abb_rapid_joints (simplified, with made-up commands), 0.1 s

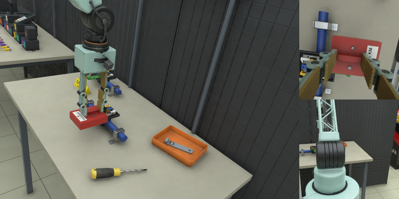R joints 26 39 102 0 40 85, 725 -333 152, 0 0 -100, -93 36 0, 57. Torso joints 157. Base. Camera 87 -854 651, 81 36 -47, 48 -86 16
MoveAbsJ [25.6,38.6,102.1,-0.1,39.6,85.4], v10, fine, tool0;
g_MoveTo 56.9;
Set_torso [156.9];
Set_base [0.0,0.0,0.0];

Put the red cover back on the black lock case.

MoveAbsJ [23.6,40.2,95.7,0.2,44.2,87.1], v300, fine, tool0;
g_MoveTo 47.3;
Set_base [0.0,0.2,0.0];
